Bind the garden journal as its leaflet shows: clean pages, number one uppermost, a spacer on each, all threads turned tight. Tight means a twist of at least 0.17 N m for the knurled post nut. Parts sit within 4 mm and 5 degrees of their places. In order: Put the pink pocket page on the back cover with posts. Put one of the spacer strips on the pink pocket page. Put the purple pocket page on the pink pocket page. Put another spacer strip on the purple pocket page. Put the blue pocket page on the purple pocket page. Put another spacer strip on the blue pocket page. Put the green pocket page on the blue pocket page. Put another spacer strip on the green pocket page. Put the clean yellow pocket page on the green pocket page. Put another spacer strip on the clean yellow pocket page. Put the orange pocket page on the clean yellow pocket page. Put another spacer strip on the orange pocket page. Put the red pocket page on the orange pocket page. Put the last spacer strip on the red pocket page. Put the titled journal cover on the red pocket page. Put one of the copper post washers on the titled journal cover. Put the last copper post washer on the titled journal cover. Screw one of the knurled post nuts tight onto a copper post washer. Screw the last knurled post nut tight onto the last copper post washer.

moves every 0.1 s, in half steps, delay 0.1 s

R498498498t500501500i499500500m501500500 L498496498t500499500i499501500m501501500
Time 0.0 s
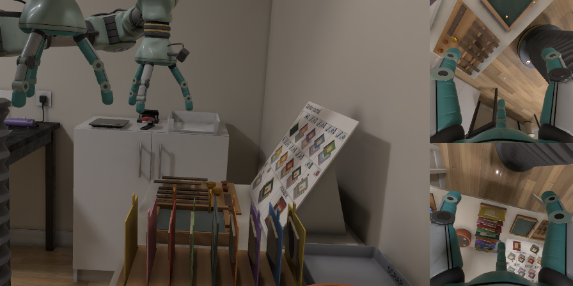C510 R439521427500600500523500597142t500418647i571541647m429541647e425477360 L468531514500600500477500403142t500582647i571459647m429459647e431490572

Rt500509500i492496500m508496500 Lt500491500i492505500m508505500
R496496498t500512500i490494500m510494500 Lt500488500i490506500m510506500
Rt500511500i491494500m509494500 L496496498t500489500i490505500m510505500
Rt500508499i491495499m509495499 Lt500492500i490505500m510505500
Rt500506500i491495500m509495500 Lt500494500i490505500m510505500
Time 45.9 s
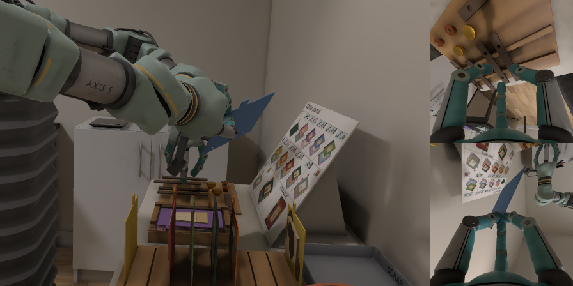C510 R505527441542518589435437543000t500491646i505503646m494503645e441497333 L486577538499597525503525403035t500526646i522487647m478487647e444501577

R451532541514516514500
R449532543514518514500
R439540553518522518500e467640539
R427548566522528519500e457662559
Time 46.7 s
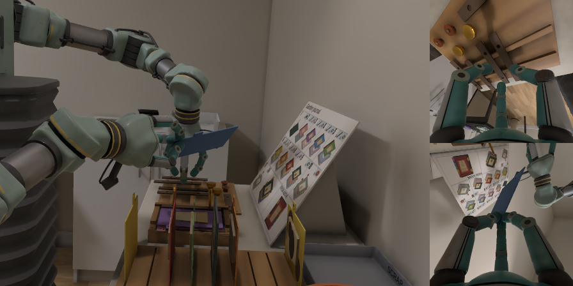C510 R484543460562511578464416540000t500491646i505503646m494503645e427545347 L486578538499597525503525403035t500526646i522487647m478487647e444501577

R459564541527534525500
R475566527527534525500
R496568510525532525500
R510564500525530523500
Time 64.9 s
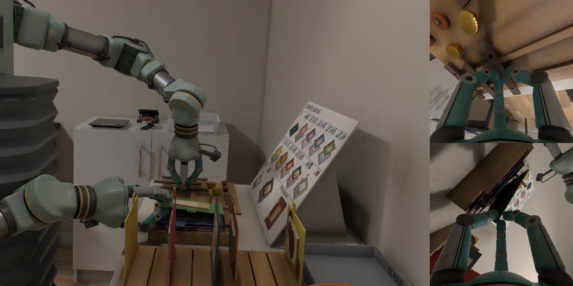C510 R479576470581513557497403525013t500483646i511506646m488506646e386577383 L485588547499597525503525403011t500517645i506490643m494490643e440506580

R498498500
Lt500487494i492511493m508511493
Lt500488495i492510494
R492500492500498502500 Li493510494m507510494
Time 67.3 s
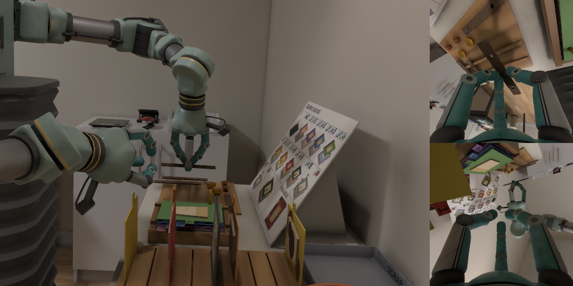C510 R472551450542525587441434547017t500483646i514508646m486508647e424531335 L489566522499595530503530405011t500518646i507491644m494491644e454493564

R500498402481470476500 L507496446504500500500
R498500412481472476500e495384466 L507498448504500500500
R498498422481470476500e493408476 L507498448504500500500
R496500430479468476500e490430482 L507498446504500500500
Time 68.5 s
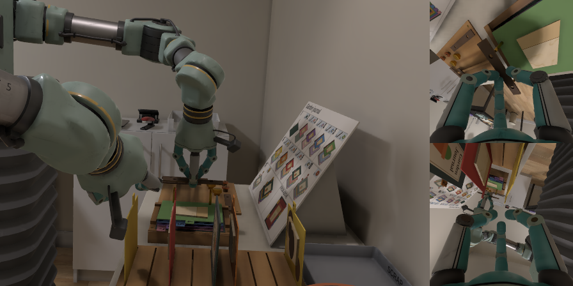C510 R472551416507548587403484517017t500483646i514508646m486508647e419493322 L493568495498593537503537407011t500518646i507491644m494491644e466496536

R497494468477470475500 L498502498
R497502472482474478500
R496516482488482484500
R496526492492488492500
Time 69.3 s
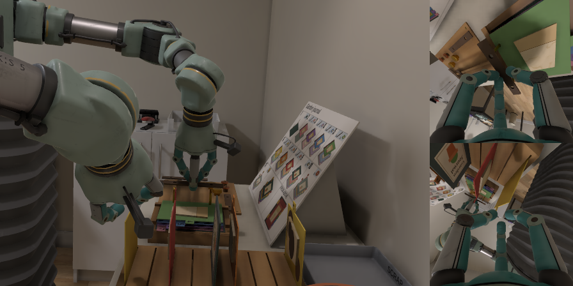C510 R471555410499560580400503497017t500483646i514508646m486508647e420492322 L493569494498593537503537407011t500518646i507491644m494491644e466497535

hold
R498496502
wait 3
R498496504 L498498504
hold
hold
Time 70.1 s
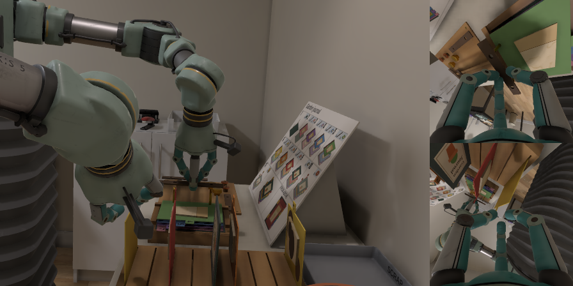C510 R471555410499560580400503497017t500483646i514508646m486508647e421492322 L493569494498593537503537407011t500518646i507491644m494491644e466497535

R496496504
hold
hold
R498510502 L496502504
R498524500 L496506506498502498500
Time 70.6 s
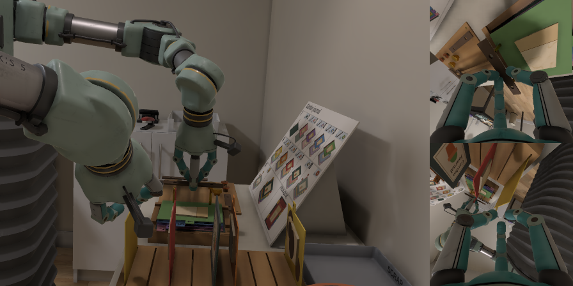C510 R471555410499560580400503497017t500483646i514508646m486508647e421492322 L493569494498593537503537407011t500518646i507491644m494491644e466497535

R498538500 L496510506
R498544500 L498512504
R498542502 L498518502
R498534502498500500500t500503500i497498500m504498500 L498524502
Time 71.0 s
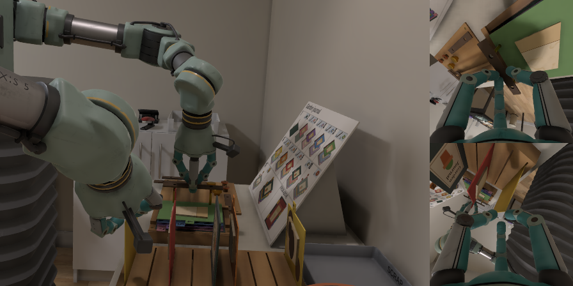C510 R471561410499560580400503497017t500483646i514508646m486508647e422494323 L493571495499593536502536407011t500518646i507491644m494491644e466498536

R498520502t500504500i496498500 L496530502
Rt500504500i496498500m505498500 L496530502t500491496i496506497m504506497
Rt500504500i496497500m505497500 L496522502t500495497i500504498m500504498
Rt500504500i496497500m505497500 L498510502t500502499i508499501m492499501
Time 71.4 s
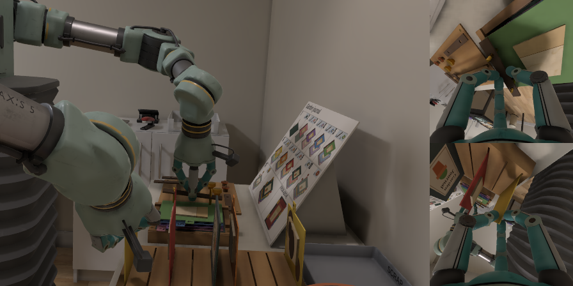C510 R471566410499560580400502497009t500487646i511506647m489506647e424496324 L493576495499593536502536407011t500518646i507491644m494491644e465501536

Rt500504500i496497500m505497500 L498500502t500507501i514496503m486495503
Rt500499500i495497500m501499500 Lt500507501i515496503m485495503
Rt500505497i494496496m506496496 Lt500506501i510497502m489497502
Rt500514492i484491488m517490488 Lt500505501m495500501
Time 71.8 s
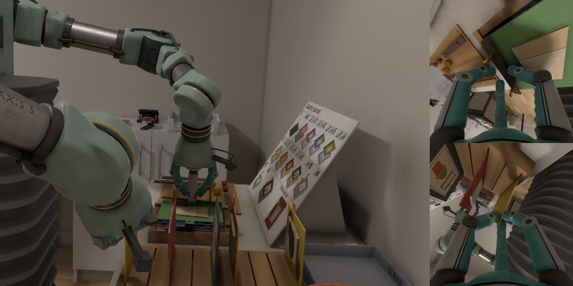C510 R471566410499560580400502497003t500489647i508504648m493505648e424496324 L493578495499593536502536407027t500522646i518488646m483487646e465502535

Rt500522487i475486479m526485479 Li501500500
Rt500522486i474485477m527484476 Lt500504501
Rm527484477 Lt500504501
L498498502t500504501
L498496502t500504501
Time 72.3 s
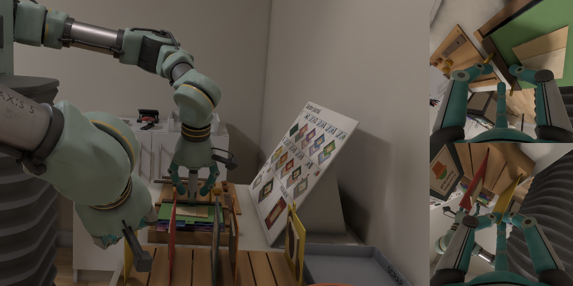C510 R471566410499560580400502497000t500491645i505503645m495503646e424496324 L493577495499593536502536407035t500525646i522487646m478487647e465502535

hold
Lt500504501
Re498510500 Lt500503501
hold
Re490524498
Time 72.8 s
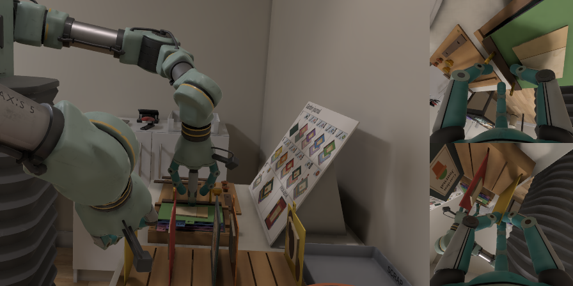C510 R471566410499560580400503497000t500491645i505503645m495503646e424496324 L493577495499593536502536407036t500527646i522487646m478487647e465502535

Lt500502501
Re492526500 Lt500501501
hold
Re496522502 Lt500501501
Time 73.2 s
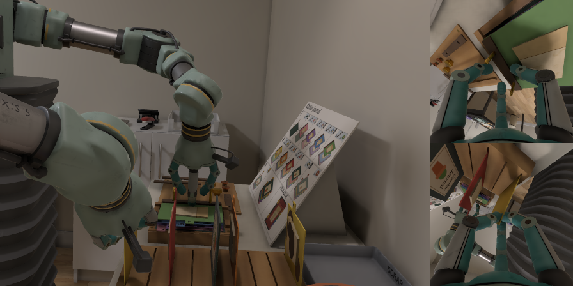C510 R471566410499560580400503497000t500491645i505503645m495503646e422499323 L493577495499593536502536407036t500527647i522487646m478487647e465502535

R498484502 L498484502
R498462502 L498464504
R498434506 L495452528t500500501
R498410516 L487456566498500500500t500499499e484472568
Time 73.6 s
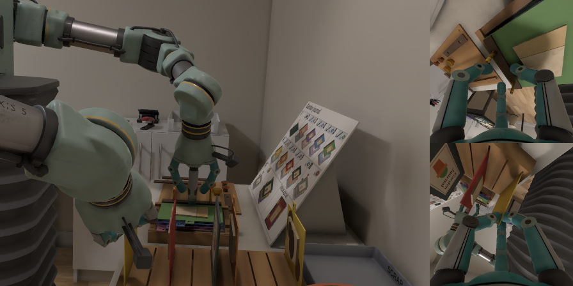C510 R471564410499560580400502497000t500491645i505503645m495503646e420501323 L493575495499593536502536407036t500527648i522487646m478487647e465500536

R497406530504504504500 L480470604496500500500t500498499e470486599
R497414546510512510500 L479484627494500500500
R499444550516520516500 L477492637494500500500
R501476542522526519500 L477496637
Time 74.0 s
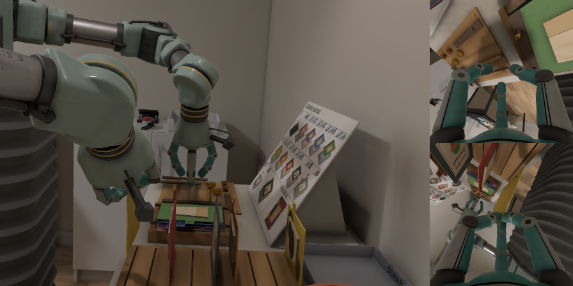C510 R471549414500559581400501500000t500491645i505503645m495503646e419497322 L491569509499594534502534406035t500526647i522487646m478487647e461497551

R501500530525530523500 L477498637496500500500
R501512524527532525500 L477498635496498500500
R501514524527532525500 L477498637494498500500
R501514526527532525500 L477498637
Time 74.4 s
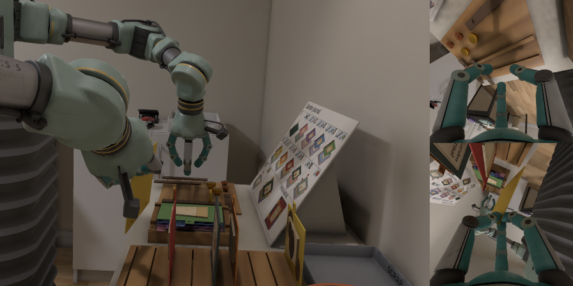C510 R472547420507548588402486515000t500491645i505503645m495503646e419498322 L488569533499595531502531405035t500526647i522487646m478487647e450494571

R501512526527532525500 L477504635494500500500
R501512526527532525500 L479516627494500500500e424510568
R501512524527532523500 L484528598494500500500e441520547
R501514524527532523500 L489538558494500500500e465530525
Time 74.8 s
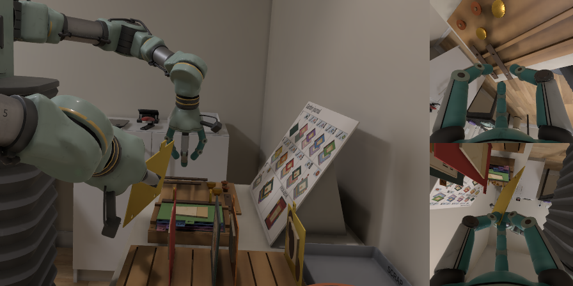C510 R473549425518535592410468530000t500491645i505503645m495503646e418502322 L484570556499596528503528404035t500526647i522487646m478487647e435494586

R503514524527534525500 L495536524
R503514526527534525500 L496526508
R503514528527532525500 L498512502
R501514532527532525500
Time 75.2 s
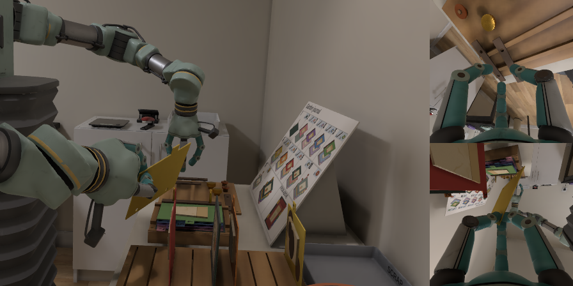C510 R474552429532524592423450540000t500491645i505503645m495503646e416510323 L483577563499597525502525403035t500526647i522487646m478487647e431498589

R501514534527532525500
R499514538527534525500
R501514542527534525500
R503514544527534525500
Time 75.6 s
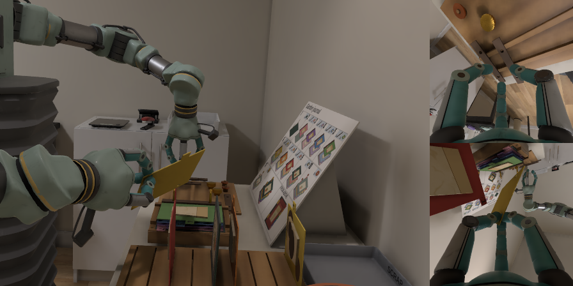C510 R475554435546516588440433543000t500491645i505503645m495503646e410527327 L483577563499597525503525403035t500526647i522487646m478487647e430498589

R505514548527532525500e454620571
R505514550527532525500
R505514554527532525500
R505516558525534525500
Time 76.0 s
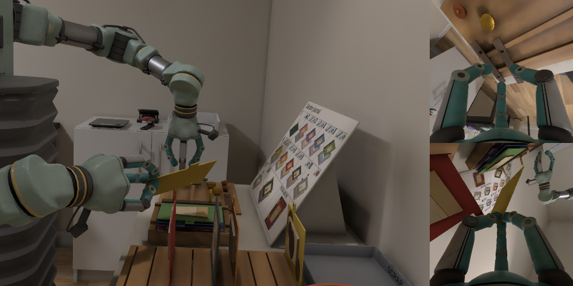C510 R477557443560511579460418541000t500491645i505503645m495503646e401548339 L483577563499597525503525403035t500526647i522487646m478487647e430498589

R505518564525534525500
R506520568527532525500
R508520570527532525500
R510522568525532523500
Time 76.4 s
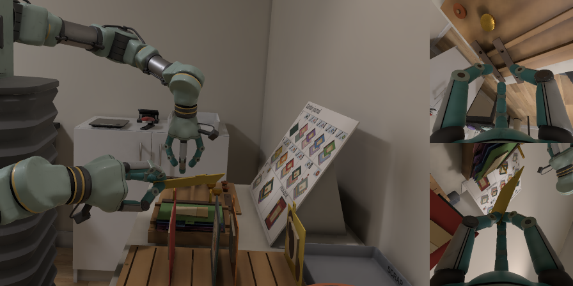C510 R478560453573510568481408534000t500491645i505503645m495503646e391567360 L483577563499597525503525403035t500526647i522487646m478487647e430498589

R507518560520528522500
R505514544516520516500
R503506528510514510500
R500504514506508506500
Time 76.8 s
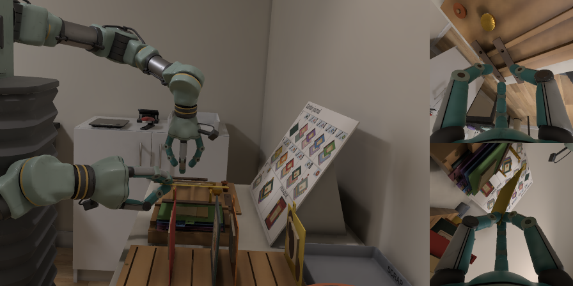C510 R480564464582511556498403523000t500491645i505503645m495503646e381578386 L483577564499597525503525403035t500526647i522487646m478487647e430498589

hold
hold
hold
hold
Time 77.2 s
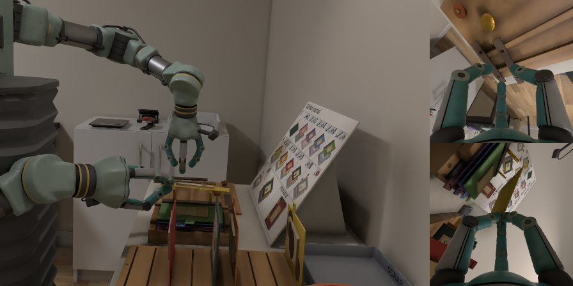C510 R481565466584512553501402520000t500491645i505503645m495503646e379579392 L483577563499597525503525403035t500526647i522487646m478487647e431498589

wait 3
R500498496 L498496496
R500498494 L498496494
hold
R498498496
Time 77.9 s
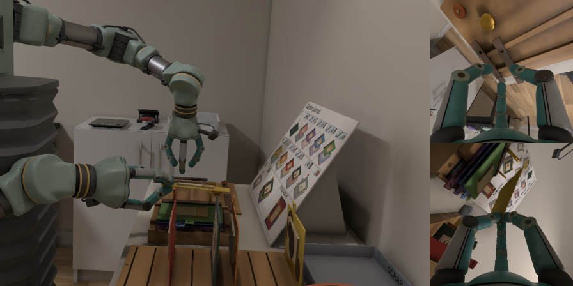C510 R481565466584512554501402520000t500491645i505503645m495503646e380578391 L483577563499597525503525403035t500526647i522487646m478487647e431498589

hold
hold
R494502508502496498500 L498512498498500500500
R490506516504490496500 L498528498
R490510522504486496500 L498542498
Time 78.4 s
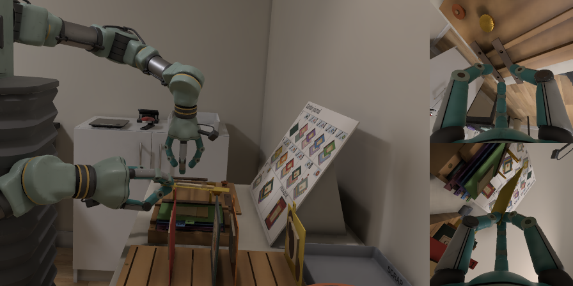C510 R480565466583511555501402520000t500491645i505503645m495503646e379578391 L483579563499597525503525403035t500526647i522487646m478487647e431499589

R490514520504486496500 L500544496500500498500
R492514512 L498538496
R494514504502496498500 L498530496t500495500i497502500m504502500
R496514500 L498516498i491505500m509505500
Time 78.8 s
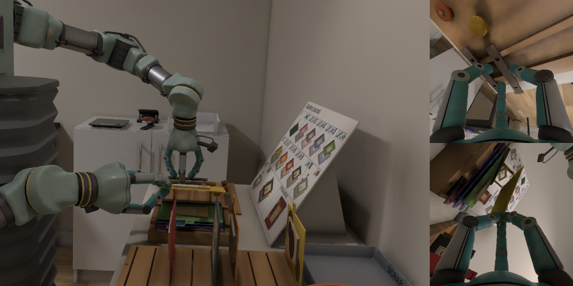C510 R479568470579509560497402518000t500491645i505503645m495503646e382578388 L483586563499597524503524403035t500525647i522487646m478487647e431503588

R498518500498500500500 Lt500495500m505502500
R498526500494500500500 Lt500494500i496503500m505503500
R500532500488500500500t500516491i480488485m521488484 Lt500498499i499501499m502501499
R500526500t500506498i493496496m508496496 Lt500491496i490506494m511507494
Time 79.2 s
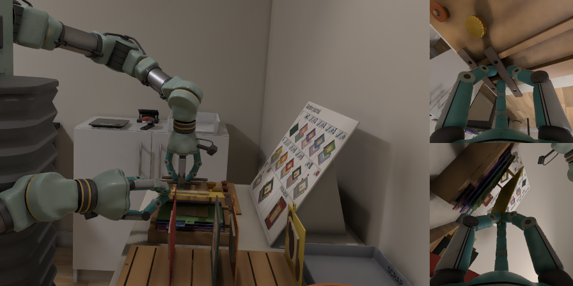C510 R479571470579510560497402520000t500491645i505503645m495503646e381578388 L483588563499597524503524403022t500520647i516491647m483490647e431504588

Rt500499500i501500500m499500500 Lt500484492i480512488m520512488
Rt500498500i502501500m498501500 Lt500482491i479513486m521513486
Rt500497499i502501499m497501499 Li483513488m517513488
Rt500497499i503502499m497502499 Li488513491m512512491
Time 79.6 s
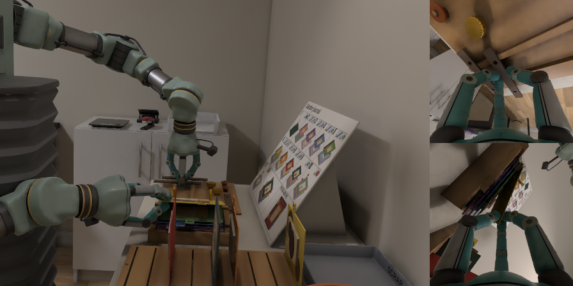C510 R479574470579512560497403523003t500488646i507505646m493505646e381578388 L483588563499597524503524403011t500518646i506491643m494491643e431504588

Rt500494500i505503500m494503500 Lt500485493i489512492m511512492
Ri505503501 Li490512492m510511492
Ri504502501m495502501 Lt500486494i491511493m509511493
Ri503501501 Lt500487494i492510493m508510493
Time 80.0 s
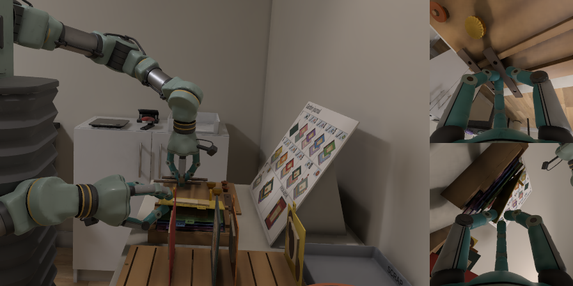C510 R479574470579512560497403523015t500482646i512507646m488507646e381578388 L483588563499597524503524403010t500518646i506491644m494491644e431504588

Lt500488495i493510494m507510494
Lt500489495i494509495m506509495
R496498496 Li495509495
R490502490498498500500 Lt500490495m505508495
R482504480496496504500 L498494498t500490496m505508496
R475508475494494506500 L498480498i496508496
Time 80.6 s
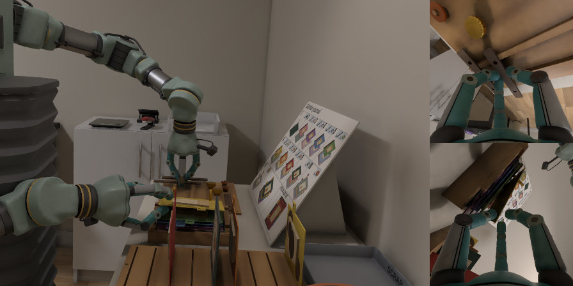C510 R479574470579512560497403523018t500482646i514508647m486508647e380578388 L483588563499597524503524403011t500518646i506491644m494491644e431504588

R473508473494492506500 L498462496
R467500473494492508500 L498442492
R463486469492490508500 L500432490
R475460467490486502500 L500426486t500491496m504508496
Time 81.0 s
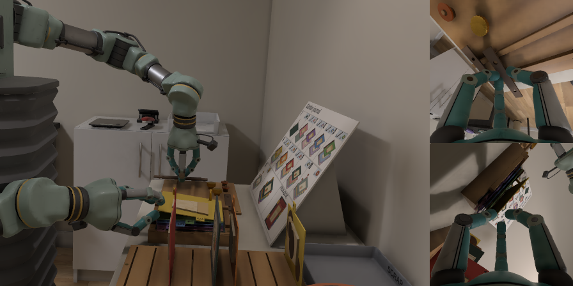C510 R474576466576517563500404527018t500482646i514508647m486508647e380576380 L483583563500597524503524403011t500518646i506491644m494491644e431502589

R495440462488482492500t500502500 L500426482i497508496
R513434456484476482500 L503432466m503507496
R519440448481472476500 L507444452502498500500
R521448442479470474500 L511462438504500502500
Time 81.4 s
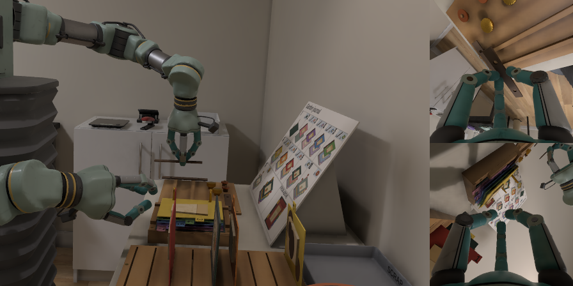C510 R472568460570520568495406533017t500483646i514508647m486508647e388570365 L483571560500597524503524403011t500518646i506491644m494491644e432495589

R521450440479468472500 L512478430t500490495i496508496m504508496
R521452444479468472500 L512488426504500502500t500489495i495509495m505509496
R521452446479468472500 L512494426504500500500i494509495m506509495
R521456450479468472500 L512496426506500500500t500488495m507509495
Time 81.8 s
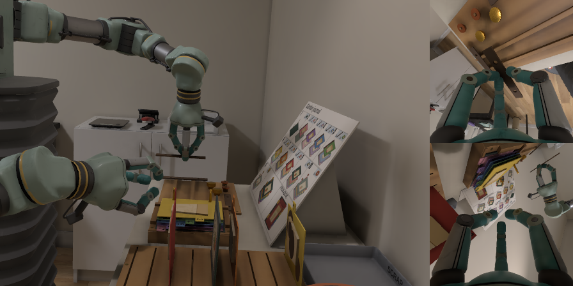C510 R476560450560520578473413542017t500484646i514508647m486508647e404553344 L486566548499597526503526404011t500518646i506491643m493491643e439492583

R521462452477468475500 L512498426
R521470460479470474500 L510498430504500500500
R519476466481472476500 L511498436
R517482472484474478500 L509498440504500500500
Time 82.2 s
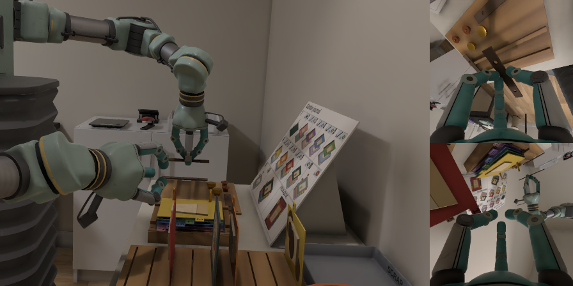C510 R479553443547522585452425546017t500484646i514508647m486508647e417530331 L488566536499596529503529404011t500518646i506491644m494491644e448493573

R517488478484476480500 L509498444t500489495i495509495m505509495
R518492482484478480500 L509498444
R520494482482474478500 L509498442502500500500
R520494482479472476500 L511498434504500500500
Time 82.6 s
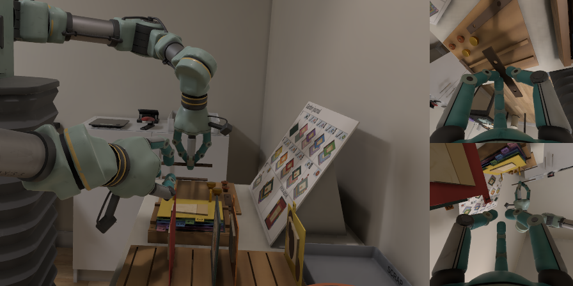C510 R483551438537525589437436544017t500484646i514508647m486508647e427513328 L490566525499595531503531405011t500518646i506491644m494491644e454493565

R524494479477470475500 L512498430504500500500
R524494479475468473500e546432517 L512498426504500500500e536512425
R525494477475468473500 L512498426504500500500
R529494477475468473500 L512498426504502500500
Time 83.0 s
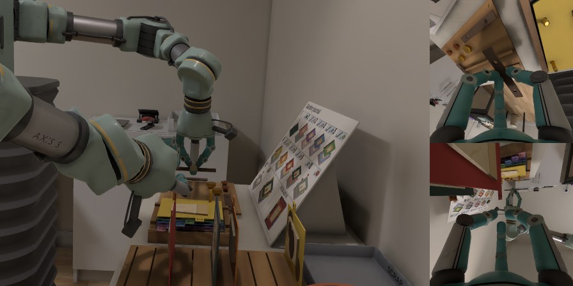C510 R486551435526531591421452539017t500484646i514508647m486508647e435500330 L493566513498594533503533406011t500518646i506491643m494491643e460493554

R535494473477468475500 L512498428504502500500
R543492469477468475500 L512498430504500500500
R551490463477468475500 L509504442504500500500
R557490459477468473500 L505514456
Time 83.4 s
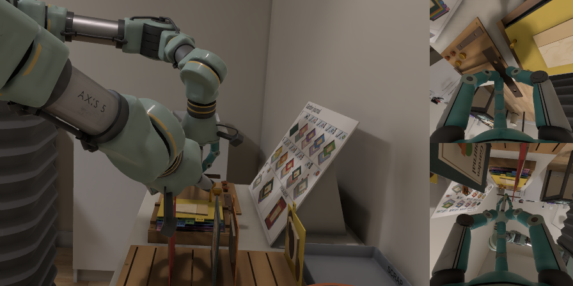C510 R492551429514540590409470528017t500484646i514508647m486508647e441491333 L495566500498593536502536407011t500518646i506491643m494491643e465494540

R563490457477468473500 L501516474
R565490455477468473500 L500512486
R565490455477470475500
R561494457479472476500
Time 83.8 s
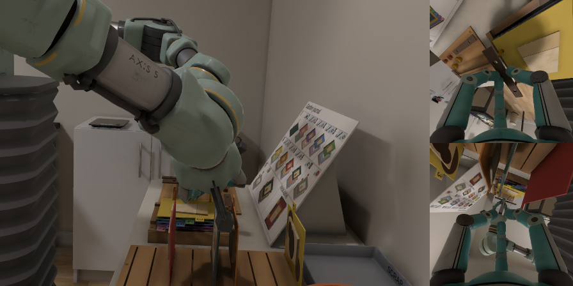C510 R503550421504551586401489512017t500484646i514508647m486508647e447486337 L496569494498593537502537407011t500518646i506491643m494491643e466496534

R547508467484478480500
R528524479490486488500
R510528492494494494500
R502520498
